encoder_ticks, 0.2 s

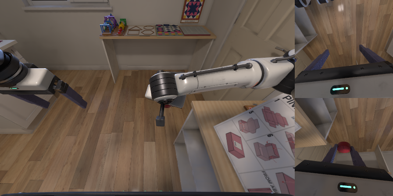R joints 91 21 -98 117 58 -98 116, 470 -90 144, 51 -20 -84, 36 93 0, 54. L joints 85 74 -66 131 90 -98 56, 386 300 233, 26 0 -97, 0 100 0, 128. Torso joints 373. Base. Head 0 49. Camera 148 0 539, 66 0 -75, 0 -100 0
3086,2292,930,3375,2707,936,3370,54,3020,2891,1301,3542,3066,936,2686,128,373,0,0,2048,2048,2603

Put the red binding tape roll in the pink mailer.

3086,2271,921,3441,2675,986,3304,46,3004,2897,1291,3550,3049,954,2687,128,384,0,0,2048,2047,2602
